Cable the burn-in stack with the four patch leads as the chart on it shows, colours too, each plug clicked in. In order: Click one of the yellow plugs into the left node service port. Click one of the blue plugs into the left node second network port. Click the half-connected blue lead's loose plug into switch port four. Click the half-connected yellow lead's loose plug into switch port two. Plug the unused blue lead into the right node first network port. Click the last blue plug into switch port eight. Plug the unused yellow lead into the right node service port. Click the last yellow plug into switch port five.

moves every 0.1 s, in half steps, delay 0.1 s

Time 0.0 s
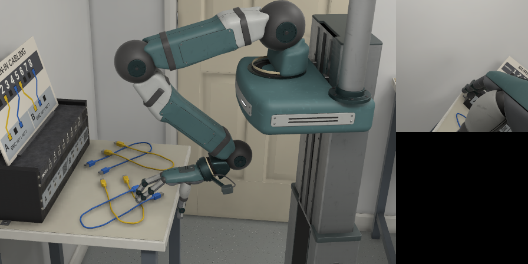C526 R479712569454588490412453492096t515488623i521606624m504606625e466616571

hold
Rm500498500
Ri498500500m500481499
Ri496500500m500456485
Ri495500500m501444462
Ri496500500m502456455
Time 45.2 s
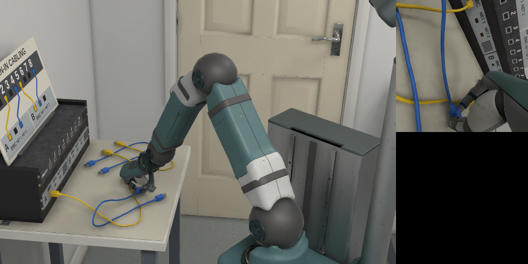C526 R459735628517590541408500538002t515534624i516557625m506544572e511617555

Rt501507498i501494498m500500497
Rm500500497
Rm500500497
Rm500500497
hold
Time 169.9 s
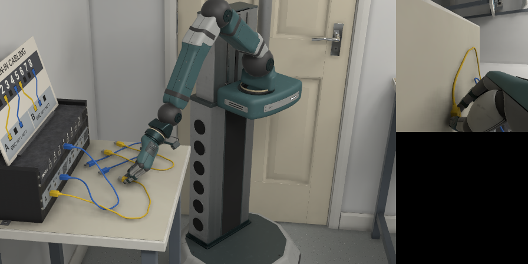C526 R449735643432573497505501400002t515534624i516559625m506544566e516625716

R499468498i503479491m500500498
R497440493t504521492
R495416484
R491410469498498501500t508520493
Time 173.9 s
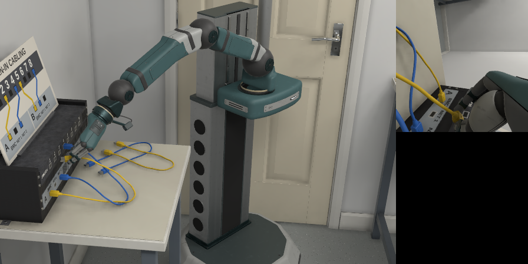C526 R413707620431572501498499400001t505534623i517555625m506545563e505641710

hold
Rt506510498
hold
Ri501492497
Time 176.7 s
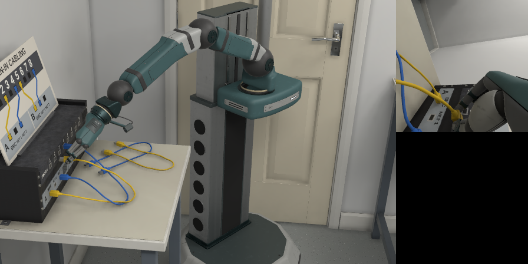C526 R412706620438578497485484402003t508533624i517557625m506545563e504641711

R494498499480516488500
R494498499480514488500
R497500500487508493500
hold
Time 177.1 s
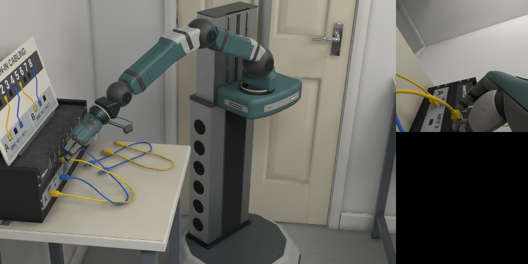C526 R411706619444582492473472408003t508533624i517557625m506545563e504641711

R500498500500500500500
hold
hold
R500500500
R497500500504500499500
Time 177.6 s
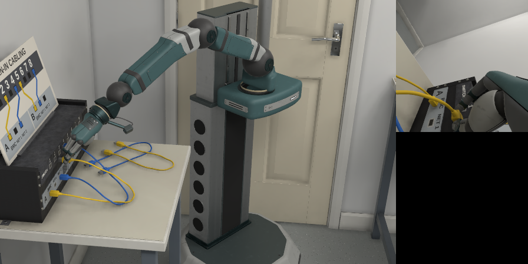C526 R411706619444583491472471408003t508533624i517557625m506545563e504641711

R492500499507498499500
R492502499
R493500501
R494498499
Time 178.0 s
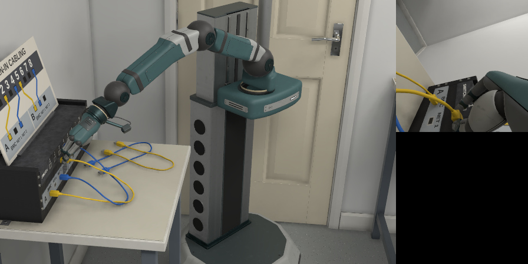C526 R409707619445583493473475407003t508533624i517557625m506545563e503643711

R494500499
R497500503
hold
R498498504497502500500
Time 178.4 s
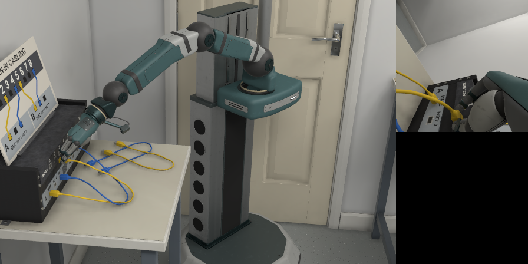C526 R408707619445583494473475407003t508533624i517557625m506545563e502643711

R498500504496502501500
R498498504491504502500
R498498504490504503500
R497500503493502503500
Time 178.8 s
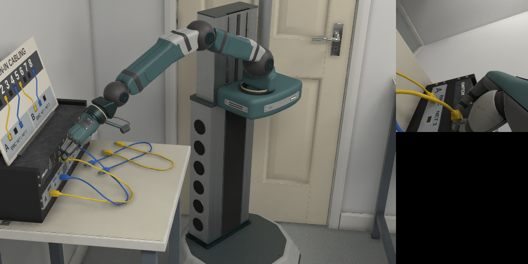C526 R408706620444582492471471409003t508533624i517556625m506545563e503642711

R497500500
R496502498502500499500
R495502497507498497500
R495502497515496496500
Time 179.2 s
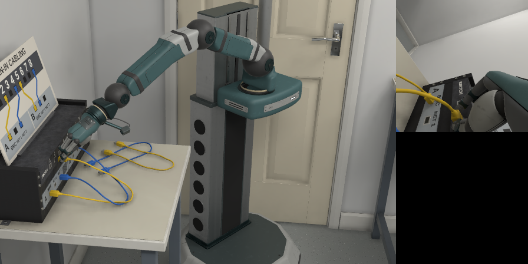C526 R408706620443581489471468410003t508533624i517556625m506545563e502642712

R495500497519494495500
R493500498516494495500
hold
R495500504493504503500
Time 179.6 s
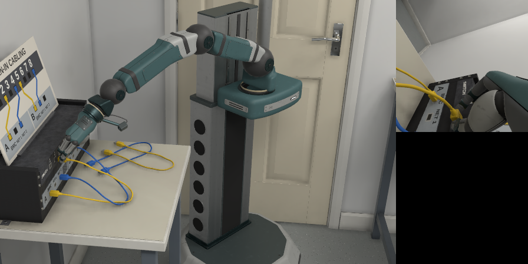C526 R407706620446584497473480406003t509533624i517557625m506545563e501646710

R495500504481506505500
hold
R494502499500500500500
R494500499504498499500
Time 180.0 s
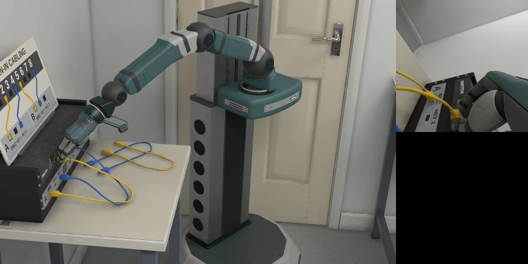C526 R407706620444583493471473408003t509533624i517557625m506545563e502644711

hold
hold
R500500500t502508498i501494498m500500499
Rt501503499i500498499m500500499
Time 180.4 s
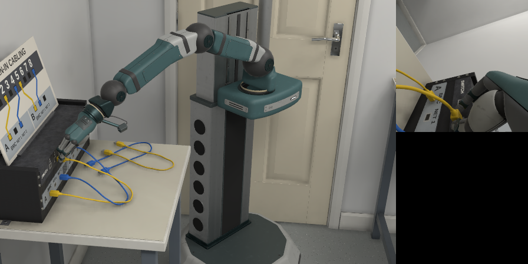C526 R407706620445583494472475408003t509533624i517557625m506545563e501644711

R500500500t500499500i500501500m500500501
Rt500497500i499503500m500500501
Rt500495500i499505500
R502502499503498500500t504496500i499506500m500501503
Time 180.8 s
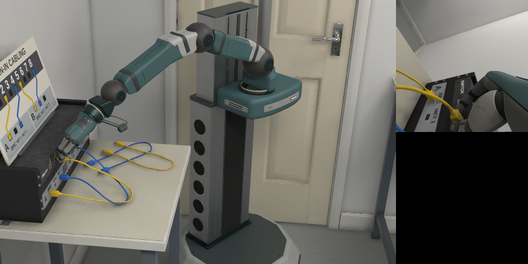C526 R407706620445583494472474408006t509531624i517559625m506545564e502644711

R509502498511494501500t505498500i499505500m500499507
R516502497520488502500t505500500m500499504
R519500498524484504500t503501500m500497505
R519500498524482504500m500499504
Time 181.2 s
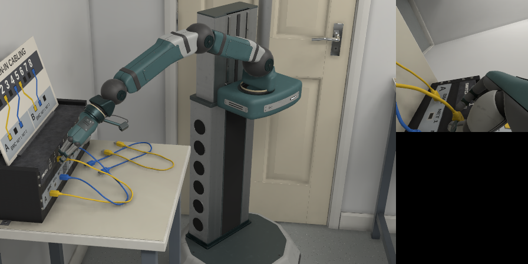C526 R409706620444583499478484404011t513528624i516565625m506544569e502645710

R517502499524482504500t501501500m500500505
R516502500522484502500m500500502
R511502501514490502500m500501502
hold
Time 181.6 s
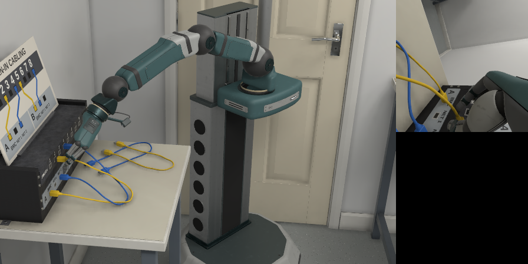C526 R412707620441580506491500400010t515529624i516565625m506543573e503645709

hold
hold
Rt501505500i500496500
hold
Ri500495500
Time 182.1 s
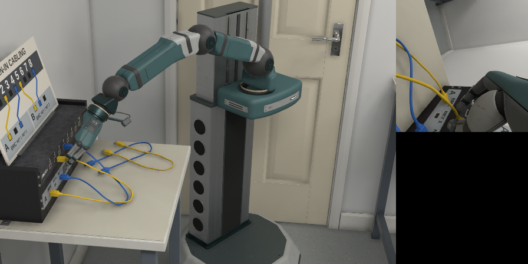C526 R413707620441580506491501400008t515531624i516563625m506544574e503645709

Rt500504500i500495500
Rt500504500i501495500
Ri501495500
Rt500504500i501495500
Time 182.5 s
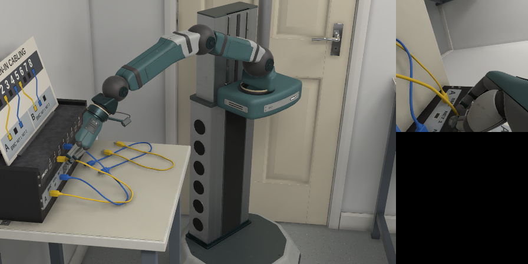C526 R413707620441580506491501400001t515535624i516558626m506544574e503645709

Rt500504500i500495500
Rt499504500i500495500
Rt500505500i501494499
Rt500507500i501493498
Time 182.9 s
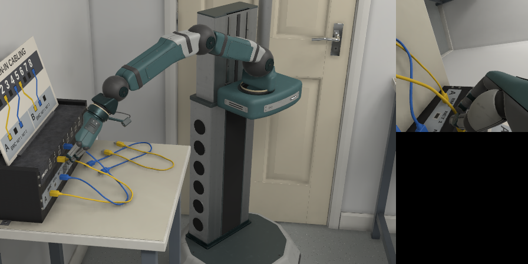C526 R413707620441580506491501400000t515538625i516554626m506544574e503645709

Ri501497499
Rt500508497i501492497m500500499
Rt500512495i502487495m500500497
Rt501514494i503483494
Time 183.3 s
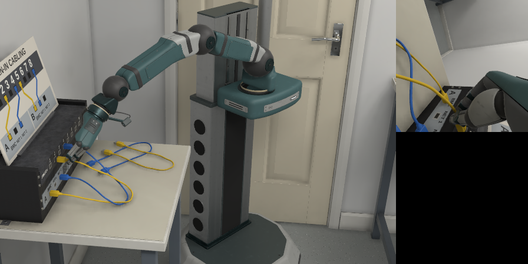C526 R413707620441580506491501400000t516540626i516554626m506544574e503645709

Rm500500497
Rm500500497
R500500500m500500497
R499500498m500500497
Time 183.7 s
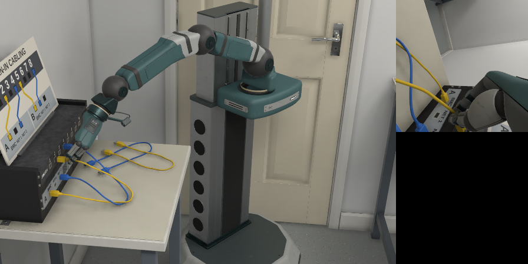C526 R412707620441580506491500400000t517539625i519551626m506544570e503645709

Rm500500497
R496498501m500500497
R491498502500502500500m500500497
R488498502m500500497
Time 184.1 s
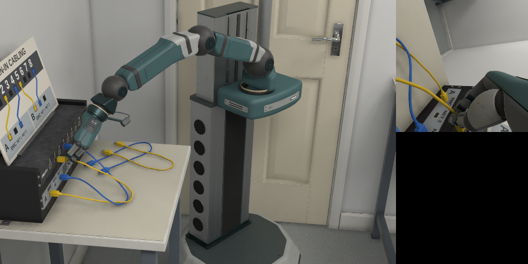C526 R412707620441580506491501400000t517539625i519551626m506544567e503646709

R486500501
R483500501m500501498
R481500502
R483500504500502500500
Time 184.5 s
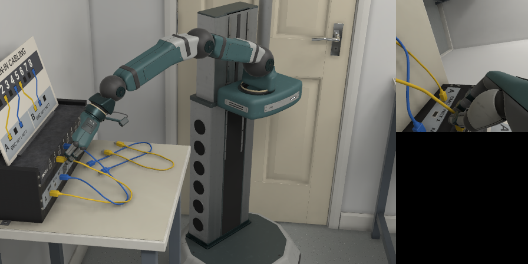C526 R410707620441580506490501400000t517539625i519551626m506544563e502648708

R481496502
R480496501
R480498503498502501500
R481498505
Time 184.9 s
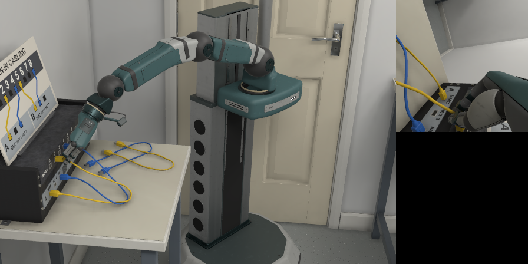C526 R409707619441581507490501401000t518538625i520551626m506545563e501651708

hold
R486496501
hold
R486496501
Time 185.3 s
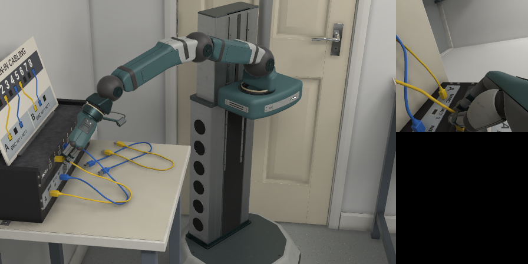C526 R409707620441581507489501401000t518539625i520551626m506545563e500651708

hold
hold
R486494501
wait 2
R485496504
hold
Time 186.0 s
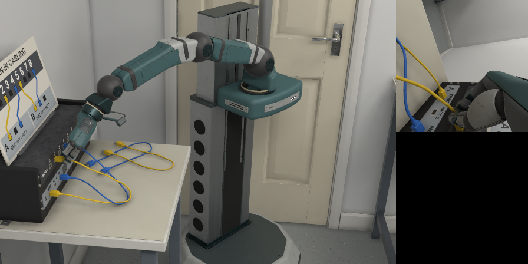C526 R409706620442581507489501401000t518539625i520551626m506545563e500651708

R484494503
hold
hold
R490494503
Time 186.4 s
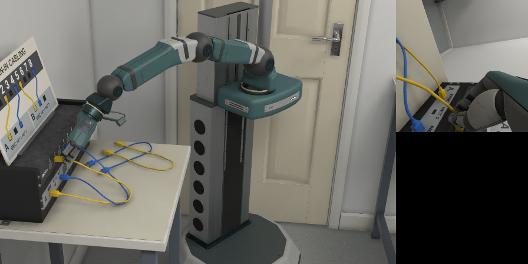C526 R409706620442581507489501401000t518539625i520551626m506545563e500651708

R494494502t498509497i499492497m500499502
R496496501498500501500t497498498i497504499m500500506
R498496501t497490499i496515500m500499510
R498492501t497489500i496516500m500499509
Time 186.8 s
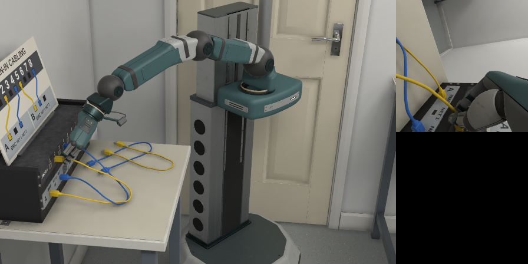C526 R409706620441581507489501401000t518539625i519551626m506544565e501650708

R507482499500498500500t497488500i497515499m500500506
R535456495501496502500t498494500i498506499
R560426495500494500500t500499500i500501500m500500501
R573418511500496497500i500498501
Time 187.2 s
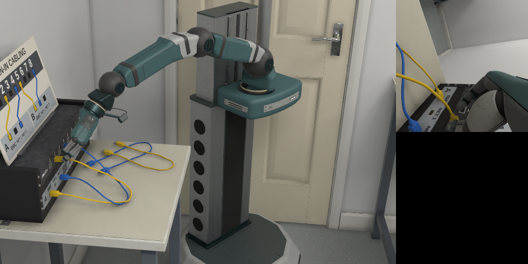C526 R412702619441580506491500400014t515527624i515567625m507544574e503645709

R573434531499500493500
R561478564498508488500
R551516592499516486500
R543532604499518483500
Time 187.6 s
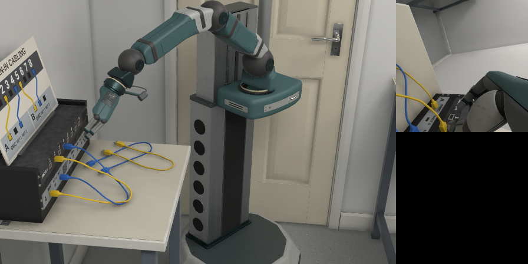C526 R426689624443582504492500400012t515528624i515566626m507543574e514625717

R540534601499520483500
R537530591499518486500
R530526576498516488500
R517516543
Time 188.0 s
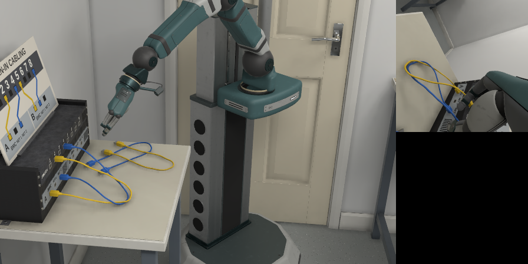C526 R437696648455589510477500403012t515528625i515565626m507543574e521613729

R504506515502504496500
hold
hold
hold
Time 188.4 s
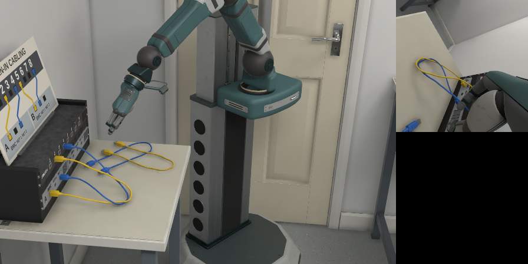C526 R439698653458590512473500404012t515528625i515565626m507543574e522611732

hold
R490524536500506500500
R481548569500512500500
R477556583500514500500
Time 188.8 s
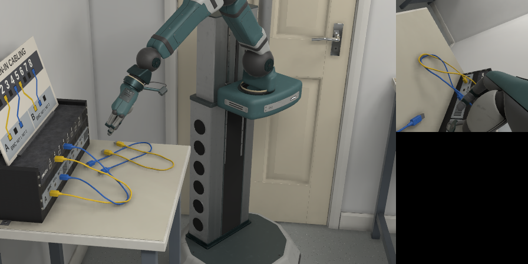C526 R437702659459590513470500405012t515528625i515565626m507543574e522611732

R477554583500514500500
R477554583500514500500
R479556579500514500500
R482560563500510500500
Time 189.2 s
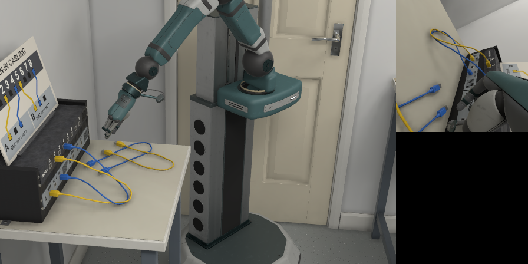C526 R433714676460590517460500408012t515528625i515565626m507543574e519611736

R487562544500508500500
R492558525
R496550511
R498528504
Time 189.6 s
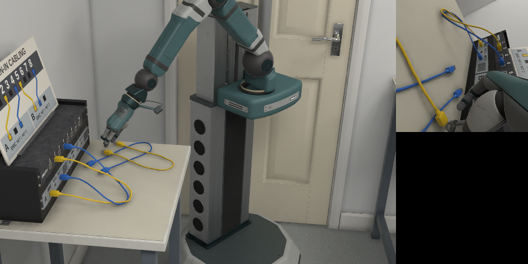C526 R430727684461590519455500411012t515528625i515565626m507543574e513614736

hold
R501500502
hold
R499502498500500500500
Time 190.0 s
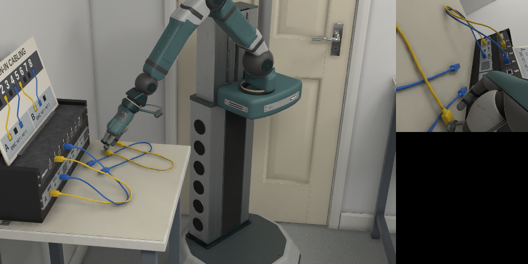C526 R430729685461590520455500411012t515528625i515565626m507543574e511616735

R492514499499502498500
R484528500499504496500
R486528501500504497500
R490522503
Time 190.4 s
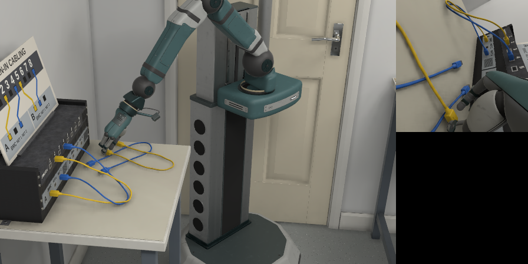C526 R428732684463591520454501411012t515528625i515565626m507543574e509618734

R497510503
R500504500
hold
hold
Rt500505500i501494500
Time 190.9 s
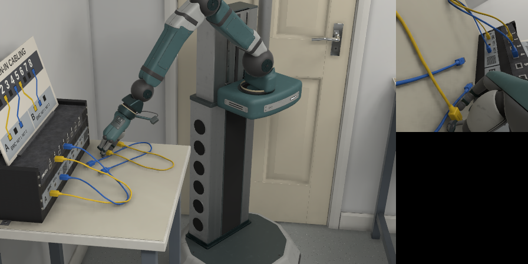C526 R427735685463591520453501412012t515528625i515565626m507543574e507620733

hold
Rt500505500i501494500
Rt500505500i501493500
Rt500505500i501493500
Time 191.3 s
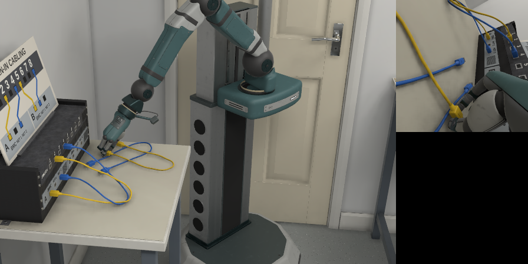C526 R427735685463591520453501412005t515532625i515561626m507543574e507620733

Rt500501500i500496499
Rt500505498i501493497m500500499
Rt501509497i502489496m500500497
Rt501511496i502489496
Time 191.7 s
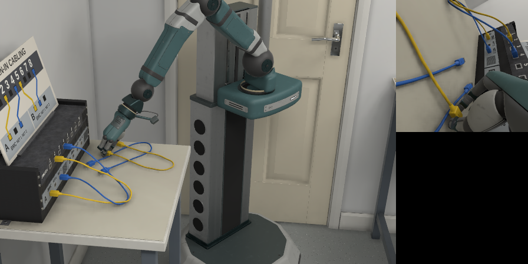C526 R427735685463591520453501412004t515533625i516559626m507544574e507620733

Ri502488496m500500497
Rm500500497
Rm500500497
Rm500500497
hold
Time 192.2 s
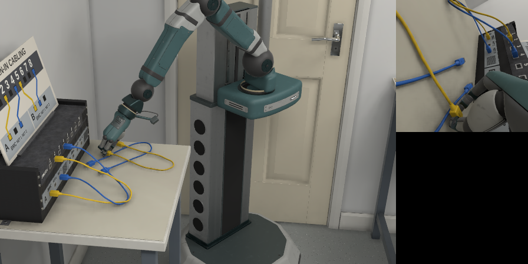C526 R427735685463591520453501412003t515534624i516559626m507544569e507620733

Rm500500497
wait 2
R512472486500494503500m500500497
R526446466501488504500
R543456445503480507500t501507498i501492497
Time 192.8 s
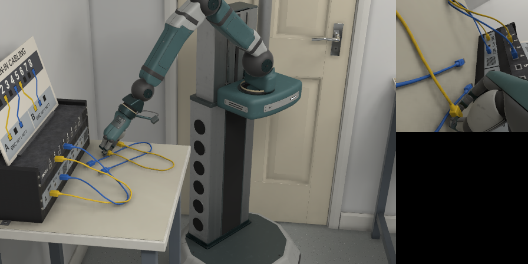C526 R428733683462590520455500411003t515534624i516559626m507544566e508619733

R555484428504472512500t501504499i501495498m500501499
R549498414504470512500m500500501
R538500407504472512500m500500502
R524504406502474512500t500506499
